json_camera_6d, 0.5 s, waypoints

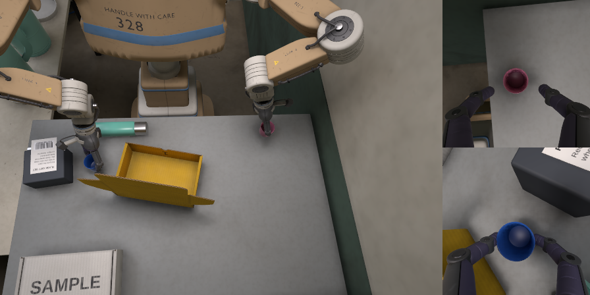R -426 49 924, -16 70 70, -66 -60 45, 46, tips 0 -31 145, 0 31 146. L 164 -92 980, 23 33 92, 3 94 -35, 70, tips 0 44 146, 0 -43 147. Base. Camera 960, 10 -35 -93
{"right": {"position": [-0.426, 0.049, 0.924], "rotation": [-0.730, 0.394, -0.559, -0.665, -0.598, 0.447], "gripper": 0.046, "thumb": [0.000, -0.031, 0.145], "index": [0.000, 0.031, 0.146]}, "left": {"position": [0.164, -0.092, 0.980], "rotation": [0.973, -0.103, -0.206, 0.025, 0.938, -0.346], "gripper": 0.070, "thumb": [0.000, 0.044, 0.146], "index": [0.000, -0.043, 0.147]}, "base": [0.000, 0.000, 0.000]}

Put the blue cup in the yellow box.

{"right": {"position": [-0.419, 0.024, 0.857], "rotation": [-0.731, 0.394, -0.557, -0.664, -0.598, 0.448], "gripper": 0.030, "thumb": [0.000, -0.020, 0.143], "index": [0.000, 0.015, 0.142]}, "left": {"position": [0.164, -0.092, 0.980], "rotation": [0.973, -0.102, -0.205, 0.025, 0.938, -0.347], "gripper": 0.070, "thumb": [0.000, 0.044, 0.146], "index": [0.000, -0.043, 0.147]}, "base": [0.000, 0.000, 0.000]}
